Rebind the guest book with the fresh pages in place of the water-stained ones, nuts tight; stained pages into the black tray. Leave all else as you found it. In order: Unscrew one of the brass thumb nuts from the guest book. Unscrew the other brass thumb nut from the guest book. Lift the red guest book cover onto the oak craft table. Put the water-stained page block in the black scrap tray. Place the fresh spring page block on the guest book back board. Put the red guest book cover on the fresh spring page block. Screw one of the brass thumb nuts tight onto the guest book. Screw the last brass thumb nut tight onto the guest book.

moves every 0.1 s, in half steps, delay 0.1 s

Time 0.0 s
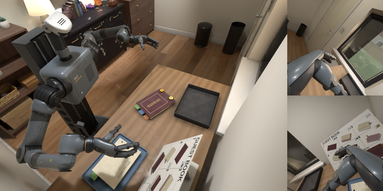C547 R474649336572529563565505424096t517487622i529606624m506607625r482607621e349682337 L507640501556523420419492441096t517513622i529394623m506393625r482393621e385651566

hold
R500496500 L500498500
R500490500e500490500 L500490500e500490500
R500480500e500480502 L500480500e500478500
R500470500e500470502 L500470500e500468500
R500462500e500462500 L500462500e500462500
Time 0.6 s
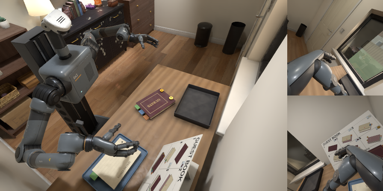C547 R474646336572529563565505424096t517487622i529606624m506607625r482607621e349680337 L507637501556523420419492441096t517513622i529394623m506393625r482393621e385649566

R500454500e500456498 L500454500e502458500
R500446500e501452494 L500446500e502456500
R500448500e501452496 L500448500e502456500
R500452500e500454498 L500452500e500456500
R500456500e500456500 L500456500e500456500
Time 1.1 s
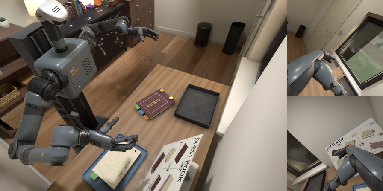C547 R474633336572529563565505424096t517487622i529606624m506607625r482607621e350668336 L507624501556523420419492441096t517513622i529394623m506393625r482393621e386638566

R500458500e500458500 L500456500e500456500
R500460500e500460502 L500460500e498458500
R500460500e500458502 L500460500e498458500
R500456500e500456500 L500456500e498456500
R500454500e500456500 L500454500e500456500
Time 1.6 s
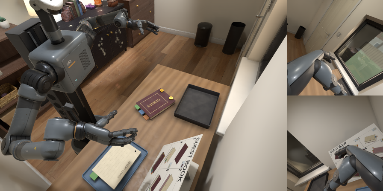C547 R474621336572529563565505424096t517487622i529606624m506607625r482607621e350656336 L507612501556523420419492441096t517513622i529394623m506393625r482393621e385626566

R500454500e500456500 L500454500e500456500
R500456500e498456500 L500456500e500456500
R500456500e498456500 L500456500e500456500
R500456500e500456500 L500456500e498456500
R500454500e500456500 L500456500e500456500
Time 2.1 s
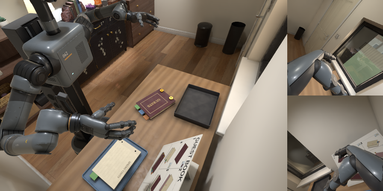C547 R474608336572529563565505424096t517487622i529606624m506607625r482607621e350642336 L507599501556523420419492441096t517513622i529394623m506393625r482393621e386612566

R500458500e500458500 L500458500e498456500
R500458500e500458500 L500458500e500458500
R500460500e498458502 L500458500e498458500
R498456500e498456502 L500456500e498456500
R498456500e500456500 L498456500e498456500
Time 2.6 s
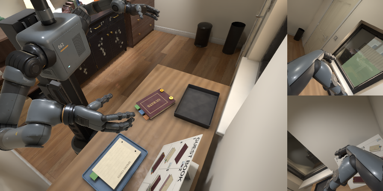C547 R474598336572529563565505424096t517487622i529606624m506607625r482607621e350633336 L507589501556523420419492441096t517513622i529394623m506393625r482393621e386603566

R500460500e500460500 L498460500e498458500
R500468500e499464504 L500468500e498462500
R500478500e497472506 L500478500e496468499
R500488502e497484504 L500488500e498482500
hold
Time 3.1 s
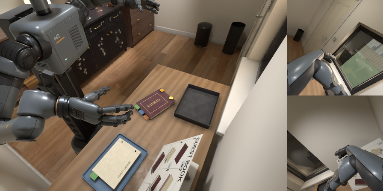C547 R474589336572529563565505424096t517487622i529606624m506607625r482607621e349623337 L507580501556523420419492441096t517513622i529394623m506393625r482393621e385592566

R500498500
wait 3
Lt500501500i500498500
Lt500507497i501492496m500495498r500498499
Lt500515492i502486492m500487492r499492495
Lt500519488i502481487m500484489r499488492
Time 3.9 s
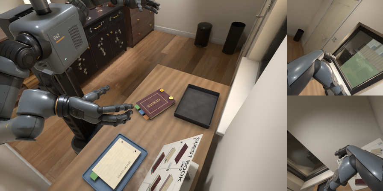C547 R474589336572529563565505424096t517487622i529606624m506607625r482607621e349622337 L507580501556523420419492441096t517516620i529392623m506391624r482392621e385591566

Lt500518487i502484488m500484488r498480485
Li502487488
Lm500491493r499490492
Lr499495496
hold
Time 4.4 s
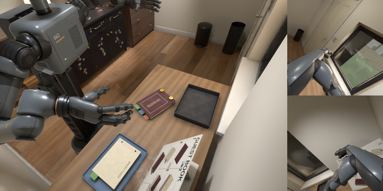C547 R474589336572529563565505424096t517487622i529606624m506607625r482607621e349622337 L507580501556523420419492441096t517536607i532371607m506371609r480371605e385591566

Le498490502
Le495474503
Le495462503
R500502502 L500502498496500501500e495470503
R498516512506498501500 L504514488473500508500e510520497
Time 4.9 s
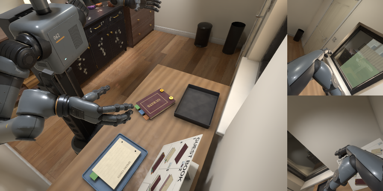C547 R474589336572529563565505424096t517487622i529606624m506607625r482607621e349622337 L507580501556523420419492441096t517537606i532370606m506369608r480369604e384587567

R496536528512496502500 L505528477447502517500e520578489
R493554546518494501500 L509534469434504521500e523594483
R489564559522492501500 L509536465432504521500
R484564566524492499500 L507536465434504521500
R482558566527492498500 L503534464434504521500
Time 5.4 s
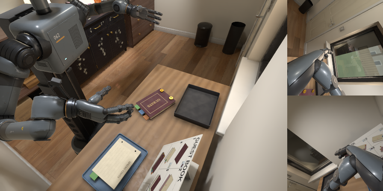C547 R472602349568518571569517429096t517487622i529606623m506607625r482607621e344630348 L509588493553485416424449461096t517537606i532370606m506369608r479369604e389604563

R480546566529494498500 L503534464434504521500
R480536566527496496500 L505536462434502521500
R481526564527496494500 L505538462434502521500
R481518560527498494500 L503538462434504521500
R480510556527500494500 L503538462436504525500
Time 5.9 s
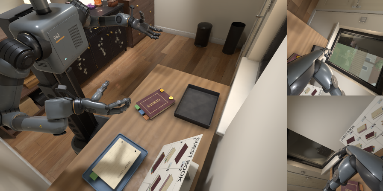C547 R467610365566498575572530437096t517487622i529606623m506607625r482607621e337635361 L510596484556451433434425500096t517537606i532370606m506369608r479369604e391616558

R481502550527502492500 L501538462439502530500
R484498538523502493500 L501538462439502534500
R488494527517500494500 L502540460441504534500
R494496513508500497500 L500540460441504534500
L500540460441502534500
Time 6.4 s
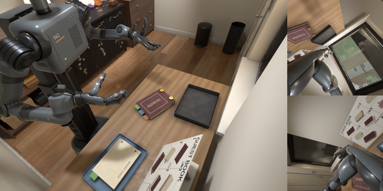C547 R463610375566479572573538443096t517487622i529606623m506607625r482607621e331638377 L511607474573440468460424551096t517537606i532370606m506369608r479369604e390634542

L500540460441502534500
L500540460441504532500
L500542460439504532500e496522459
L501542462441502532500e492522454
L501536468455502530500e527496520
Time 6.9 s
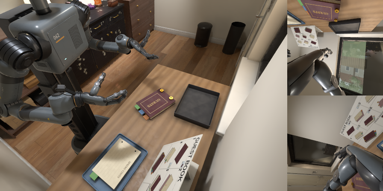C547 R463610375566479572573538443096t517487622i529606623m506607625r482607621e331638377 L511618465588453495479452585096t517537606i532370606m506369608r479369604e388641530

L498528473470502528500e563468584
L499526482476500527500e565464580
L500528484476500529500e547480541
L500534472467502536500e538494516
L498542461457502544500e536502503
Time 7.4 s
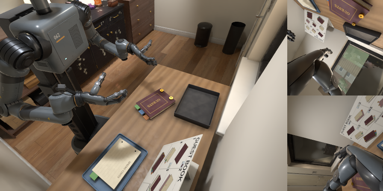C547 R463610376566479572573538443096t517487622i529606623m506607625r482607621e331638377 L512627459597478506489475596096t517537606i532370606m506369607r479369604e399638539

L498548457454500550500e531506492
L500550460454502552500e526510486
L502552460452502552500
L502554460452502552500
L502556458458498554500
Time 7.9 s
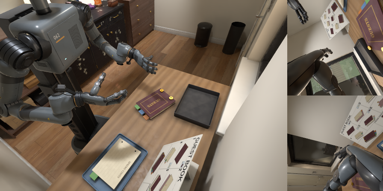C547 R463610375566479572573538443096t517487622i529606623m506607625r482607621e331638377 L511642448596527504492514599096t517537606i532370606m506369607r479369604e406640536

L504558456464494555500
L505562452475490561500
L505566450487486565500
L505568450492484568500
L505570448492484568500
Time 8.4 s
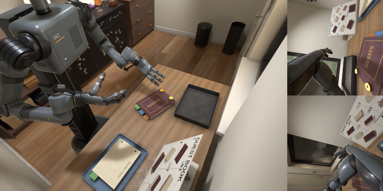C547 R463610375567479572573538443096t517487622i529606623m506607625r482607621e331638377 L512661436568573502468527591096t517537606i532370606m506369607r479369604e419643529

L507570449492484568500
L507572449490484569500
L509574449490484567500
L509570453491486563500
L504544470494492540500
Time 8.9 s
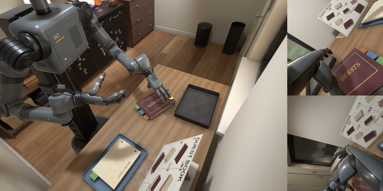C547 R463610375567479572573538443096t517487622i529606623m506607625r482607621e331638377 L512683422506600501442503581096t517537606i532370606m506369607r479369604e438645508

hold
hold
hold
hold
hold
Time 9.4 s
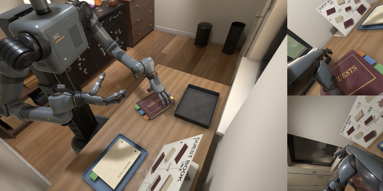C547 R463610375566479572573538443096t517487622i529606623m506607625r482607621e331638377 L512685420500600500440500580096t517537606i532370606m506369607r479369604e439644506

L500500498
R500500498
hold
hold
hold
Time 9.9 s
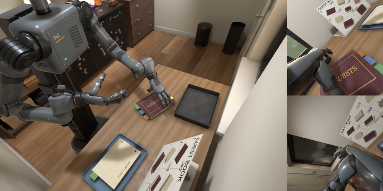C547 R463610375566479572573538443096t517487622i529606623m506607625r482607621e332638377 L512685420500600500440500580096t517537606i532370606m506369607r479369604e439644506

L495524503500498502500
L491546505
L489554506
L491548507500498500500
L495536503
L498524500
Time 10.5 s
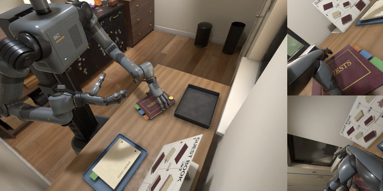C547 R463610375566479572573538443096t517487622i529606623m506607625r482607621e332638377 L510695422499600500439500580096t517537606i532370606m506369607r479369604e436646506

L500512500
L500512500t500497502i500504503m500503503r500503503
Lt500495503i499506505m500505504r501505504
Li500502501m500506504r501505504
Lt500495504m500501500r500500499
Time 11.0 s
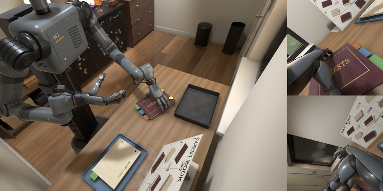C547 R463610375566479572573538443096t517487622i529606623m506607625r482607621e332638377 L510697422499600501439499579096t517537606i532371608m506370609r480371606e436646505

Lr500499499
hold
Lt500498502m500502501
Lt500493505i500505503m500504502r500501501
Lt500488509i500508505m500506503r500502501
Lt500486510i500508505m500506503
L497510506496502497500i500508505r500502501
L482510528498512498500i500507504
L466512552498522500500i500507504
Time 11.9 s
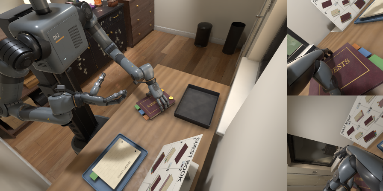C547 R463610375566479572573538443096t517487622i529606623m506607625r482607621e332638377 L509697422499600501440499580096t517537607i532372608m506371610r480371605e436646506

L460512565498526500500t499491506i500505504m500505502
L465512562498526498500t500495503i500503502m500503501r500500501
R501500504 L472512553496530499500t500497502
L480510544496534499500t500495504i500502501
L487510534498534500500i500503502r500502501e510478540
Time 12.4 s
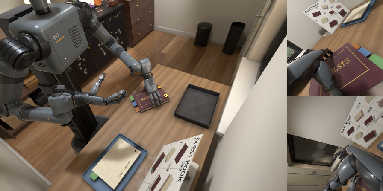C547 R463610375566479572573538443096t517487622i529606623m506607625r482607621e332638377 L501697435499600501462499593096t518537606i532371607m506371610r480371606e434642521

L489510531496534499500t498494505
L492510527496536499500t497493505i500504502r500502501
L494510525496538499500t497492506i500505503
L497510520496538499500t496491506m500504501
L500512516496538499500
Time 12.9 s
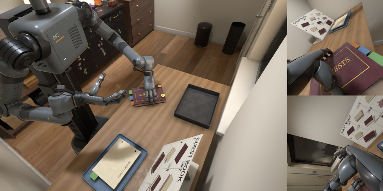C547 R462610375566479572573538443096t517487622i529606623m506607625r482607621e332638377 L499697441500600502491498600096t521538606i532371607m506371610r480372606e440636528

L500512514496540499500t495489507i500506504m500504502r500501501
L500512512498540500500
L501512510498540500500t495488508i500507504r500502501
R504500501 L501512510496540501500t495487509i500508505m500504502r500502501
L501512510498542502500
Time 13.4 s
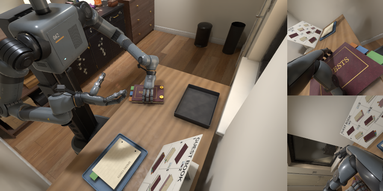C547 R463610375566479572573538443096t517487622i529606623m506607625r482607621e332638377 L499697444500600502521498598096t522538606i532371607m506372610r480374607e447632529

L501514508498542502500t494486509i500509505m500505502
L503514507498542502500
L501512506498538502500t495486509i500508505m500504502
L501508506496528501500t494489508i500506504m500502501r500499500
L499498504t494495504i500502502m500499499r500497498
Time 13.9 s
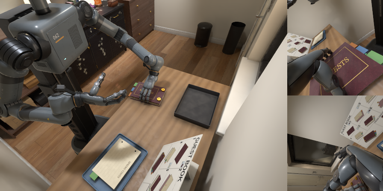C547 R463610375566479572573538443096t517487622i529606623m506607625r482607621e332638377 L499696445500600502549498587096t522538606i532371607m506373610r480374608e453629525

L497478504t494499500i500499499m500497497r500495496
L498458502m500496497
L500466500
Lt500501499
L500498500
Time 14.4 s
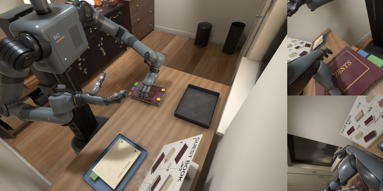C547 R463610375566479572573538443096t517487622i529606623m506607625r482607621e332638377 L499690445500600500553500585096t517536607i532370606m506369607r479369604e455627526

hold
hold
hold
Lt500501500i500501501m500501500
Lt500496505i499506507m500504504r501509505
Lt500488510i498513512m500511510r504541511
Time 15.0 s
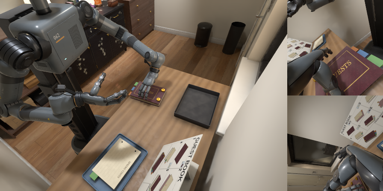C547 R463610375566479572573538443096t517487622i529606623m506607625r482607621e332638377 L499690446500600500553500585096t517537607i532371606m506369607r479369604e455627526

Lt500480513i498517514m500514513r507580490
Lt500481511i498516511m500516512r506578467
Li499513507m500516509r504549457
Lm500511505r501516471
hold
